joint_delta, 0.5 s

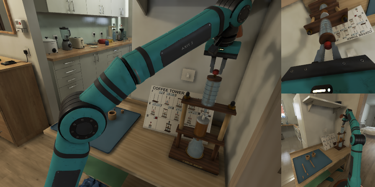R joints 67 14 49 12 100 -33, 385 -649 501, 30 -18 -94, 50 87 0, 23. Base. Camera -217 -338 676, 90 -1 -44, 1 -100 4

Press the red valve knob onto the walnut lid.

R498502505497500500491 B500500500
